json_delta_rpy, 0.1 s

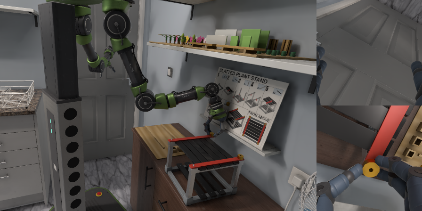R 467 -571 1009, -1 8 -100, -14 99 9, 17, tips 0 -17 144, 12 17 146, -12 17 146. L 531 685 1111, 33 34 -88, -94 6 -33, 126, tips 0 75 145, 12 -74 147, -12 -74 147. Base. Camera -440 -1066 1471, 66 68 -32, 73 -67 8

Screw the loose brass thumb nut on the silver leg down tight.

{"right": {"rotation": {"roll": 0.0, "pitch": 0.0, "yaw": -11.5}, "grip": 0.01}}
